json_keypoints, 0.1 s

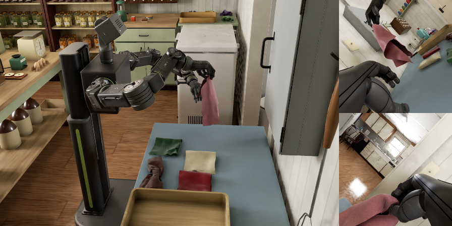R 546 -74 1110, 46 10 -88, 86 19 47, 0, tips 14 36 102, 20 48 104, 5 47 104, -9 36 47, -18 35 43. L 485 156 887, 25 -52 -82, -36 73 -57, 40, tips 13 -13 105, 20 -65 105, 5 -66 106, -8 -34 56, -18 -33 50. Base. Camera 561 -1469 1675, -13 87 -47, 99 13 -3
{"right": {"points": [490.8, -86.3, 1215.3, 537.8, -76.0, 1104.9, 555.0, -72.2, 1114.4], "thumb": [13.7, 35.8, 102.3], "index": [19.7, 47.9, 104.4], "middle": [5.5, 46.5, 103.8], "ring": [-8.5, 35.7, 47.1], "little": [-18.2, 34.8, 42.7]}, "left": {"points": [455.1, 217.5, 984.8, 474.4, 177.5, 869.4, 496.2, 133.6, 903.8], "thumb": [12.6, -13.1, 104.6], "index": [19.7, -65.3, 105.3], "middle": [5.1, -65.7, 105.5], "ring": [-8.1, -33.6, 55.6], "little": [-18.0, -33.0, 50.2]}, "base": [0.0, 0.0, 0.000]}

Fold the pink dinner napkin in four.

{"right": {"points": [480.8, -57.1, 1213.7, 526.9, -44.4, 1103.1, 544.3, -39.7, 1112.8], "thumb": [13.7, 38.5, 101.4], "index": [19.2, 46.6, 104.2], "middle": [5.4, 45.7, 103.5], "ring": [-9.0, 35.2, 47.5], "little": [-17.9, 34.8, 42.6]}, "left": {"points": [455.1, 217.2, 985.0, 474.4, 177.2, 869.6, 496.2, 133.3, 903.9], "thumb": [12.8, -12.7, 104.6], "index": [19.7, -65.2, 105.3], "middle": [5.1, -65.9, 105.6], "little": [-17.0, -32.9, 50.1]}, "base": [0.1, 0.0, 0.000]}
